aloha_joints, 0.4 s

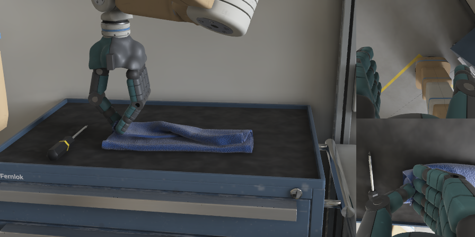R joints -5 60 102 60 -91 139, 363 -529 59, 0 0 -100, -64 -77 0, 0, tips 0 -14 181, 43 6 184, 14 6 184, -14 6 184, -43 6 184. L joints 49 13 57 15 -105 97, 651 241 98, 0 0 -100, 0 -100 0, 156, tips 0 97 180, 43 -93 183, 14 -93 183, -14 -93 183, -43 -93 183. Torso joints 728. Camera -586 -41 407, 79 -53 -32, -57 -82 -3
[0.858, 0.226, 0.996, 0.260, -1.827, 1.696, 1.00, 0.000, 0.097, 0.180, 0.043, -0.093, 0.183, 0.014, -0.093, 0.183, -0.014, -0.093, 0.183, -0.043, -0.093, 0.183, -0.079, 1.052, 1.781, 1.040, -1.594, 2.419, 0.00, 0.000, -0.014, 0.181, 0.043, 0.006, 0.184, 0.014, 0.006, 0.184, -0.014, 0.006, 0.184, -0.043, 0.006, 0.184, 0.728]

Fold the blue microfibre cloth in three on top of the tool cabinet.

[0.857, 0.226, 0.998, 0.260, -1.828, 1.697, 1.00, 0.000, 0.097, 0.180, 0.043, -0.093, 0.183, 0.014, -0.093, 0.183, -0.014, -0.093, 0.183, -0.043, -0.093, 0.183, -0.035, 0.998, 1.782, 0.994, -1.643, 2.513, 0.00, 0.000, 0.016, 0.164, 0.043, -0.008, 0.177, 0.014, -0.008, 0.178, -0.014, -0.008, 0.178, -0.043, -0.008, 0.177, 0.728]
